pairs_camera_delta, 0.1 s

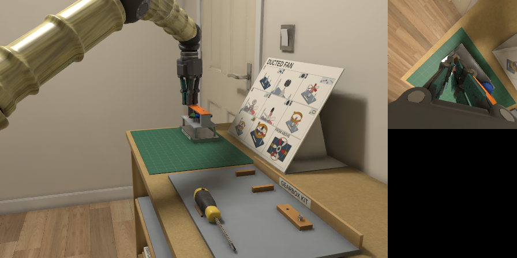R -14 -106 1372, 1 97 26, 74 16 -65, 8. Base. Camera 360, -1 -97 -25

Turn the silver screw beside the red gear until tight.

position x=-2 y=-1 z=+4 rotation rx=+0.2 ry=+27.0 rz=+7.1 grip=-7 | base forward=+0 left=+0 turn_left=+0.0
